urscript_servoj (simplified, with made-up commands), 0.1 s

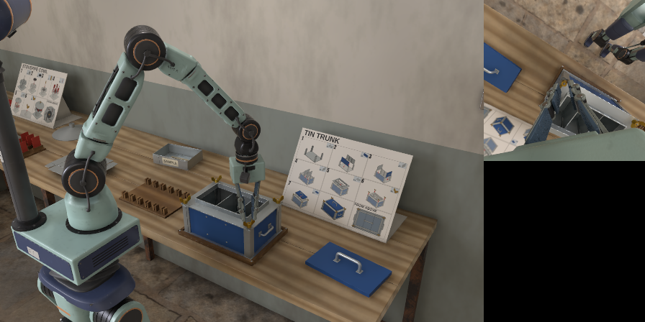R joints 42 26 5 114 -4 40 -80, 376 -271 177, 0 -1 -100, -72 69 -1, 20. Torso joints 441. Base. Camera -609 -979 972, 72 53 -45, 58 -81 -3
servoj([0.7353, 0.4547, 0.0899, 1.9945, -0.0735, 0.6905, -1.4044])
rq_move(218)
set_torso([0.441])
set_base([0.000, 0.000, 0.0000])

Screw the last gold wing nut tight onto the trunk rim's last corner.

servoj([0.8304, 0.4581, 0.2018, 1.9985, -0.1472, 0.6905, -1.7958])
